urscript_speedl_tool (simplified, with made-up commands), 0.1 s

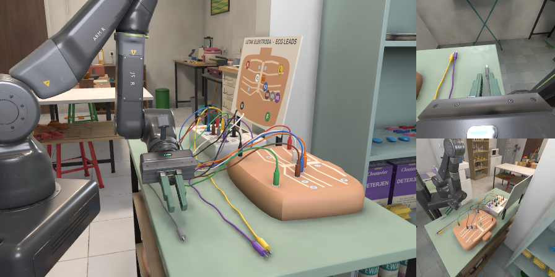R -59 298 614, 27 50 -82, -95 0 -31, 14. Camera 342, 0 26 96, 100 0 0

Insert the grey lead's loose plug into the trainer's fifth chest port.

speedl(in_tool([0.013, 0.007, 0.089, 0.00, 0.00, 0.00]), a=5)
rq_move(224)
